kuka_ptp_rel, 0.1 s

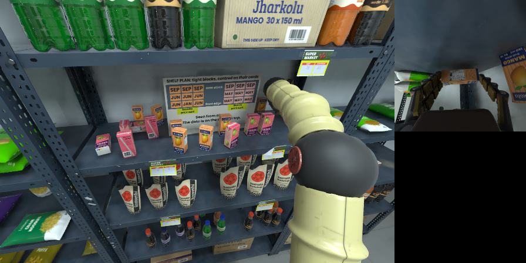R joints 21 16 9 70 -41 45 -125, 729 -407 48, 44 -67 -60, 83 55 0, 97. Torso joints 37. Base. Head -10 32. Camera 66 173 400, 83 -15 -53, -17 -98 0

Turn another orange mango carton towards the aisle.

PTP_REL {A1 -0.32, A2 0.23, A3 -0.11, A4 -0.55, A5 -1.25, A6 2.79, A7 2.82}
GRIP(87.9)
